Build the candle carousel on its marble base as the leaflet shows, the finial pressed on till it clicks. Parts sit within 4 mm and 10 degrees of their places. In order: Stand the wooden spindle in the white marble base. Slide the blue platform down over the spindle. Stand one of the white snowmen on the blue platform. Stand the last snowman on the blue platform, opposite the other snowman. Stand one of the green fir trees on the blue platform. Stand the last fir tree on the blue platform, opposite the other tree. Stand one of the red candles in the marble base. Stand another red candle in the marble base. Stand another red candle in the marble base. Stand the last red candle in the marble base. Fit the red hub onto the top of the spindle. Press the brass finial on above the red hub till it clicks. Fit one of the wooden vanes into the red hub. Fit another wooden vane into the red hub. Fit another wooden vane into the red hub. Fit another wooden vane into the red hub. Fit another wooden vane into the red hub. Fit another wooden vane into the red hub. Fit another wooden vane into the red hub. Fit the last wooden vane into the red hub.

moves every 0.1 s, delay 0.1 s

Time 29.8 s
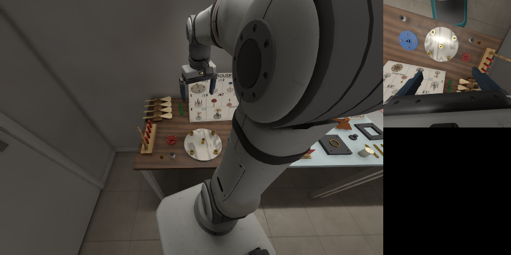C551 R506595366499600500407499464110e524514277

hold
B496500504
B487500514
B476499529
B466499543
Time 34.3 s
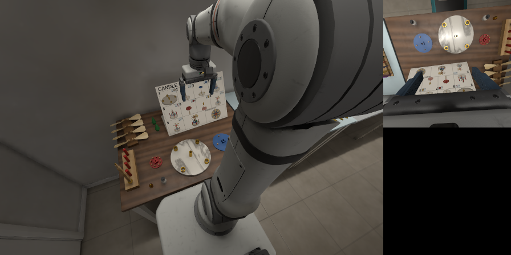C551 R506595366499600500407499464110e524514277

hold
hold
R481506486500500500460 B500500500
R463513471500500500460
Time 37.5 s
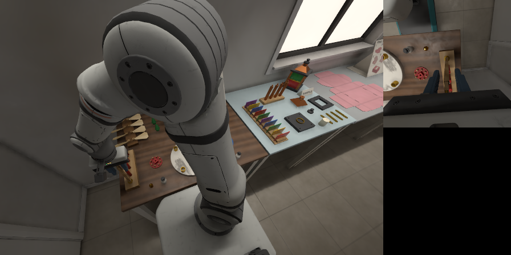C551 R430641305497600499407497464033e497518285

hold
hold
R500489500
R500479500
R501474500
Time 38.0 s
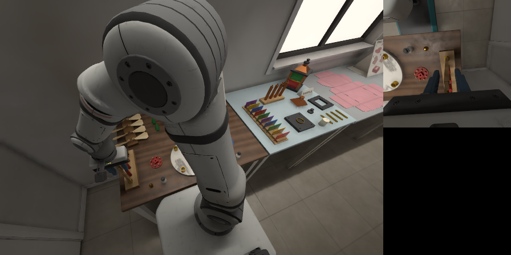C551 R430639305497600498407497464033e498518284

R500474500
R499474500
R500476500
R501480500
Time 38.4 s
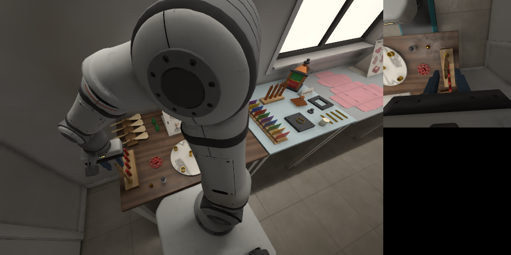C551 R430628305497600498407496464033e505516282

R500485500
R500492500
hold
R500500500
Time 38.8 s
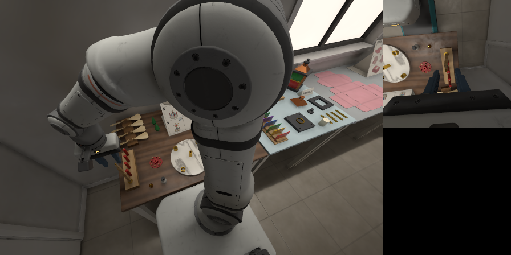C551 R430621305497600498407496464033e508515281

hold
R500502500
R500512500
R499522500501499500500
R499528500
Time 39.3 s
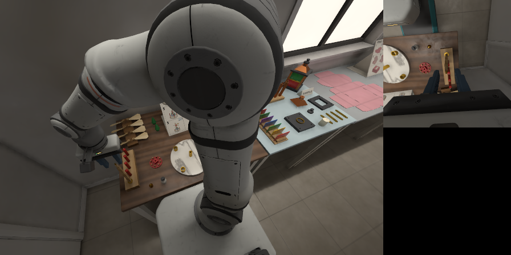C551 R430625305497600499407497464033e507515281

R500529500
R500526500
R500522500
R500516500
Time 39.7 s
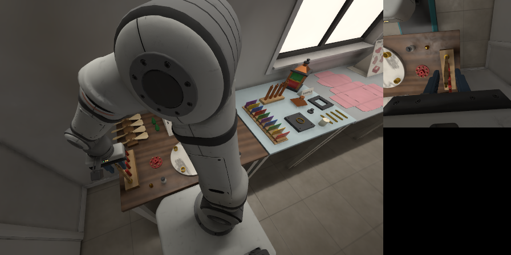C551 R430637305497600499407497464033e500517283

R501512500
R500506500
hold
hold
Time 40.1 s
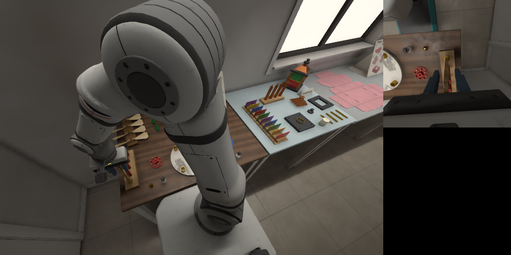C551 R430641305497600499407497464033e496518285

hold
R500489500
R500479500
R501474500
R501474500
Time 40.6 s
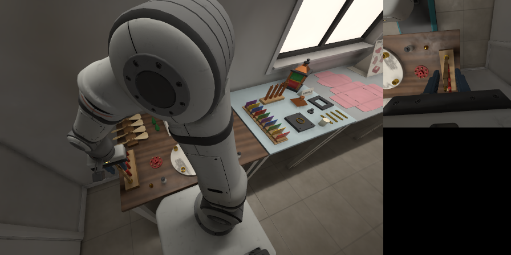C551 R430637305497600499407497464033e499517284

R500474500
R500476500
R500480500
R500485500
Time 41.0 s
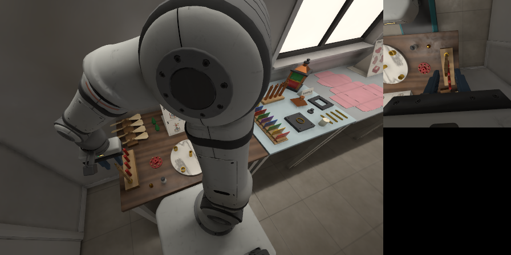C551 R430626305497600499407497463033e506516281

R500492500
hold
hold
hold
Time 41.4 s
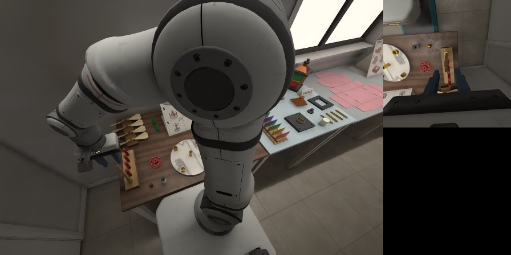C551 R430622305497600499407497463033e508515281

hold
R500512500
R500524501
R500529501
R500529500499500500500
